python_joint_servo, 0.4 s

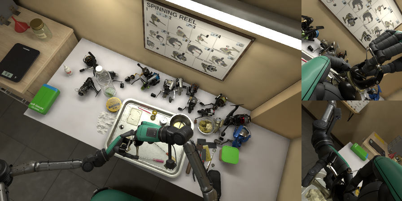R joints 83 30 -61 82 113 -74 -53, 523 12 214, -4 27 -96, -15 95 27, 0, tips 14 38 123, 17 54 124, 6 44 69, -10 40 62, -21 40 55. L joints 65 61 -87 123 127 26 24, 497 16 172, 20 -98 -5, -98 -20 0, 81, tips 14 2 125, 22 -94 125, 5 -95 125, -10 -43 55, -22 -42 51. Torso joints 199. Base. Camera 399 -78 1039, 34 12 -93, 35 -94 0
right.servo_j([1.442, 0.520, -1.058, 1.434, 1.970, -1.290, -0.921])
right.gripper.move(0.000)
right.move_thumb(0.014, 0.038, 0.123)
right.move_index(0.017, 0.054, 0.124)
right.move_middle(0.006, 0.044, 0.069)
right.move_ring(-0.010, 0.040, 0.062)
right.move_little(-0.021, 0.040, 0.055)
left.servo_j([1.139, 1.063, -1.518, 2.149, 2.217, 0.459, 0.424])
left.gripper.move(0.081)
left.move_thumb(0.014, 0.002, 0.125)
left.move_index(0.022, -0.094, 0.125)
left.move_middle(0.005, -0.095, 0.125)
left.move_ring(-0.010, -0.043, 0.055)
left.move_little(-0.022, -0.042, 0.051)
torso.move(0.199)
base.move(0.000, 0.000, 0.000)

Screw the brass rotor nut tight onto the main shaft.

right.servo_j([1.491, 0.702, -1.193, 1.773, 1.588, -0.962, 0.001])
right.move_thumb(0.016, 0.043, 0.122)
right.move_index(0.017, 0.051, 0.123)
right.move_middle(0.006, 0.044, 0.067)
right.move_ring(-0.010, 0.040, 0.060)
right.move_little(-0.021, 0.041, 0.054)
left.servo_j([1.138, 1.062, -1.516, 2.148, 2.212, 0.457, 0.425])
left.gripper.move(0.066)
left.move_thumb(0.019, -0.041, 0.122)
left.move_index(0.023, -0.068, 0.125)
left.move_middle(0.005, -0.077, 0.123)
left.move_ring(-0.010, -0.043, 0.056)
left.move_little(-0.021, -0.042, 0.051)
